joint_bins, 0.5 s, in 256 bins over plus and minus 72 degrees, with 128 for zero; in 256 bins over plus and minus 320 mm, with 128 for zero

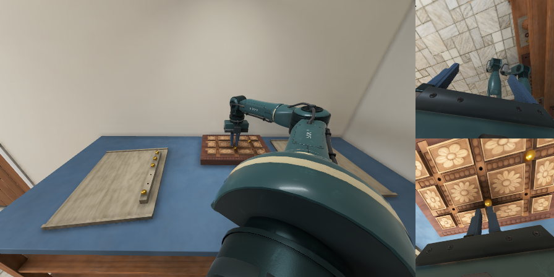R joints 61 96 -66 70 -86 87 32, 306 -682 80, 0 0 -100, -84 -54 0, 14. L joints 89 77 -74 137 101 -101 61, 299 280 148, 1 1 -100, 0 -100 -1, 110. Torso joints 298. Base. Head -57 30. Camera 78 -76 471, 47 -73 -50, -84 -54 0

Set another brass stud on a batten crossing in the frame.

128 125 136 165 124 134 157 83 128 128 128 128 128 128 128 255 128 128 128 128 128 128
